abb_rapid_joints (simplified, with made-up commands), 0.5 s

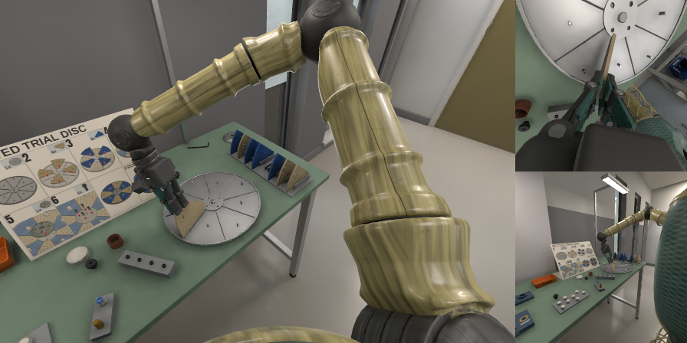R joints 119 27 55 108 -59 -81 120, 621 -80 102, -28 -20 -94, -77 -54 35, 6. Torso joints 606. Base. Head -31 41. Camera 123 -44 613, 65 -39 -65, -52 -86 0
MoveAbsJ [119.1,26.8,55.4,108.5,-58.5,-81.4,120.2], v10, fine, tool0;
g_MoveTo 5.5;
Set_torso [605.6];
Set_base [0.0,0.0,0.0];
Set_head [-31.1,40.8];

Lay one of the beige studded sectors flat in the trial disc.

MoveAbsJ [118.9,27.0,55.0,108.9,-59.1,-80.3,120.3], v20, fine, tool0;
g_MoveTo 0.0;
